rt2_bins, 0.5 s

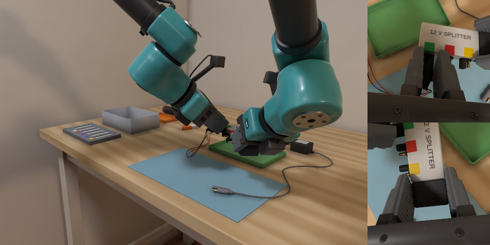R 727 -110 86, 24 74 -63, 91 -40 -12, 40. L 723 -25 109, 73 -24 -64, -44 -88 -18, 16. Camera 275 -462 279, 60 75 -26, 78 -62 1

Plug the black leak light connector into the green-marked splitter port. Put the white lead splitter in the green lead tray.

0 126 128 128 127 128 123 175 125 130 129 129 129 128 255
